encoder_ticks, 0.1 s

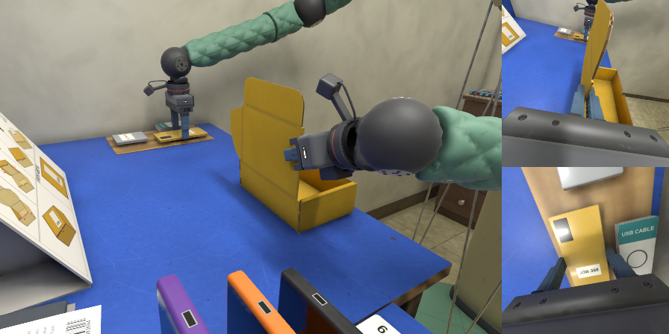R joints 43 43 -56 63 61 -73 1, 841 -514 825, 0 0 -100, 21 -98 0, 74. L joints 11 11 -14 93 73 -74 109, 727 34 944, 14 -90 -42, -99 -15 0, 6. Torso joints 944. Base. Camera 980 496 1145, -32 -86 -40, -94 34 3
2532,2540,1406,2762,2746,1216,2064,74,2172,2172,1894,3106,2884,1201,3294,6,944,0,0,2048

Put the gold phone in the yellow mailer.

2532,2559,1409,2807,2746,1200,2071,70,2172,2172,1893,3107,2880,1202,3296,0,945,0,0,2048
